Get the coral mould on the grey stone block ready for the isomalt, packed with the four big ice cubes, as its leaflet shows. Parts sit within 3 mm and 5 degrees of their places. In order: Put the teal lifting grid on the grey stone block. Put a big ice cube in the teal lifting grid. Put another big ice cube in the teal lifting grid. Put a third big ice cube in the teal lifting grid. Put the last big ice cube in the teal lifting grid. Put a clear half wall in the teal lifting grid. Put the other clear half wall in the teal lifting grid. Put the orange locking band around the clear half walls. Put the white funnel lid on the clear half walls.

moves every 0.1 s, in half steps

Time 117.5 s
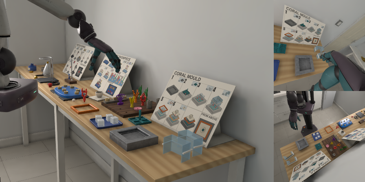C515 R466557581500600500599500490096t515488623i521606624m504606625r487607622l472604602e363462565

R498498499
hold
Ri501500500r500489501l500498501
Ri502500500m501500500r500458494l502476507
Rm502500500r502436467l506446496
Rm502500500r503447447l507438468
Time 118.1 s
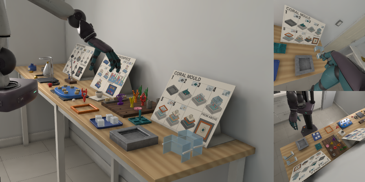C515 R466557581500600500599500490096t515488623i522605624m504606625r487579621l473591608e363462565

Ri501500500r502475452l504461454
Rl501488464
Rl501500483
Rt500501500i500499500m500499500r500500498l501500495
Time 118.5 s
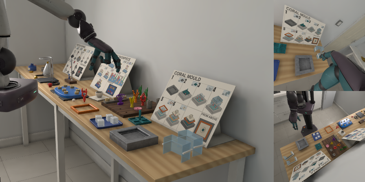C515 R466557581500600500599500490096t515488623i524605624m506606625r490540567l478539563e363462565

R504508508t500512501i500485501m500488500l501500496
R515522522
R532542543500498500500t500514501i500487500m500488500
R549560564500496500500t500512500i500489500m500488500
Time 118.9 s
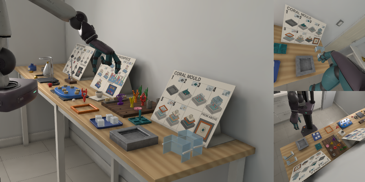C515 R468560584500600500599500490078t515500624i524590625m506595625r490540566l479539559e367463566

R563576582t500513500i500488500m500488500
R571588595500496500500t500513500i500488500m500488500
R574594602501496498500t500512500i500488500m500488500
R576598606501494498500t500510500i500488500m500488500
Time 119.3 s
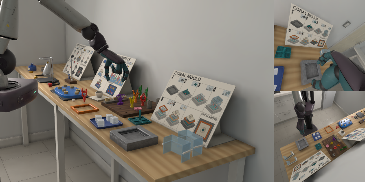C515 R479573598499600500600501492048t515515624i524576625m506580625r490540566l479539559e385466574

R575598607t500509500i500489500m500488500
R576598606501494498500t500509500i500495500m500490500
R576596606t500505500i500497500m500495500
R578596604501496498500t500503500m500496500
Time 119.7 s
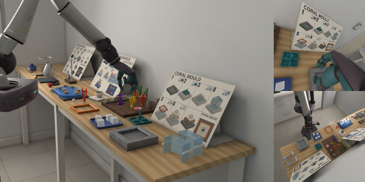C515 R491589615499600500600501495027t515525624i524567625m506567625r490540566l479539559e403477589

R574590599501496498500m500499500
R566582589499496497500t500506499i500496499m500496499r500501498l500500499
R552568573t500501500i500499500m500499500r500501500l500499500
R539552557501498498500t500506499i500497499m500497499r500500499l500500499
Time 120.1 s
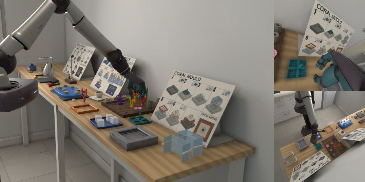C515 R502602630499600500600501497020t515529624i524564625m506564625r490540565l478539559e415490601

R526534536501498498500t500499500i500502500m500501500r500500501l500500501
Ri500501500
R506506506
hold
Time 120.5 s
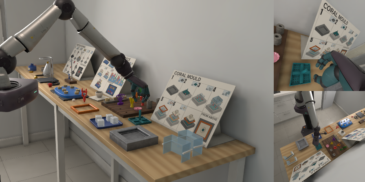C515 R505607635500600500600500498022t515528624i524565625m506565625r490540566l478539560e418496604

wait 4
R497496498
R495494497
hold
hold
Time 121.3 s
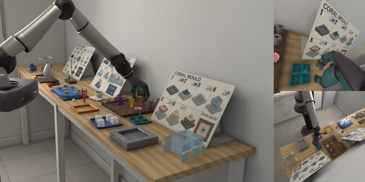C515 R505607635500600500600500498022t515528624i524565625m506565625r490540566l478539560e418495604

hold
R498502499
R500516507
R502536516
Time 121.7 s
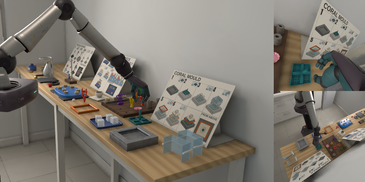C515 R505608636500600500600500498022t515528624i524565625m506565625r490540566l478539560e418496604

R504562527
R505582529
R503588524
R500580514
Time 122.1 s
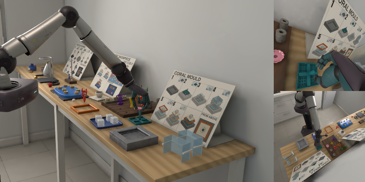C515 R506620640500600500600500498022t515528624i524565625m506565625r490540566l478539560e421505611

R498560503
R497540501
R498522499
hold
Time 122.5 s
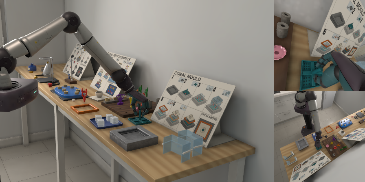C515 R506627641500600500600500498022t515528624i524565625m506565625r490540566l478539560e422511615

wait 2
R497498498
hold
Rt500504500i500496500m500496500
hold
Rt500504500i500496500m500496500
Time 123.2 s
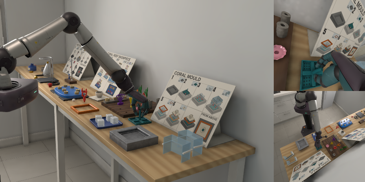C515 R506627640500600500600500498017t515531624i524562625m506562625r490540566l478539560e422511615

Rt500504500i500496500m500495500
Ri500496500
Rt500503500i500496500m500495500
Rt500503500i500495500m500495500
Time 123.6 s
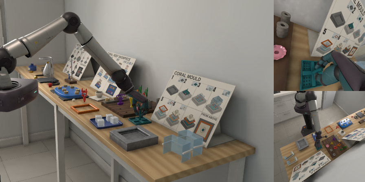C515 R506627640500600500600500498008t515534624i524558625m506557625r490540566l478539560e422511615

Rt500503500i500495500m500495500
Rt500499500i500495500m500495500
Rt500505499i499498499m500498499r500500499l501500499
Rt501513496i499496498m500496497r500500497l501500497
